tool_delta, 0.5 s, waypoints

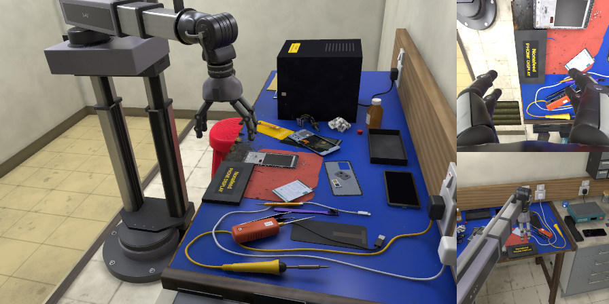R -39 419 823, 0 100 0, 97 0 -26, 116, tips 18 -66 147, 18 66 146, -18 66 146, -18 -66 146. Camera 1343, -4 50 86, 100 8 0

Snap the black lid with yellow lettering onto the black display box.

R500500592500500500501t500500499i500500500m500500500r500500500
